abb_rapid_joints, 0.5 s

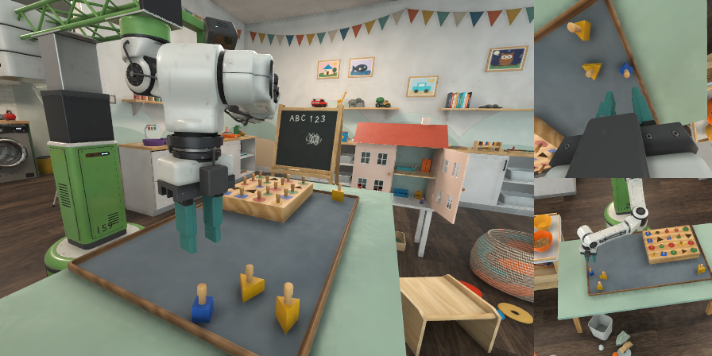R joints -5 78 83 74 -76 -93 -53, 792 -318 874, -1 1 -100, -25 -97 0, 32. Torso joints 365. Base. Camera 1018 -572 1050, -41 88 -24, 90 43 3
MoveAbsJ [-5.3,77.5,83.2,74.3,-76.4,-93.5,-53.2], vmax, fine, tool0;
g_MoveTo 32.1;
Set_torso [364.5];
Set_base [0.0,0.0,0.0];

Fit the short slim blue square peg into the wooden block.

MoveAbsJ [-2.7,76.6,83.4,69.5,-75.1,-91.3,-48.1], vmax, fine, tool0;
Set_base [0.1,-0.1,0.0];
